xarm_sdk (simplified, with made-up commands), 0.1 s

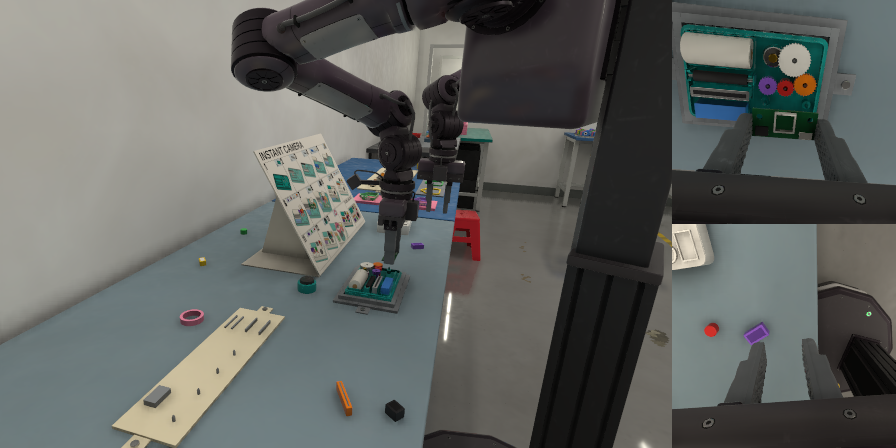R 289 -242 110, 0 0 -100, -94 -34 0, 30. L 264 26 73, 0 0 -100, 34 -94 0, 53. Base. Camera -124 742 391, 57 -76 -31, -80 -61 3
right.set_servo_cartesian([288.6, -242.3, 110.1, -180.0, 0.0, -69.9])
right.set_gripper_position(234)
left.set_servo_cartesian([263.6, 26.4, 73.1, -180.0, -0.2, 20.0])
left.set_gripper_position(410)
base.move(0.0, 0.0, 0.0)

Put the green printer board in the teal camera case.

right.set_servo_cartesian([288.7, -241.6, 110.2, -180.1, -0.1, -69.9])
left.set_servo_cartesian([262.4, 21.0, 63.7, -180.3, -0.2, 20.0])
left.set_gripper_position(383)
base.move(0.1, 0.0, 0.0)
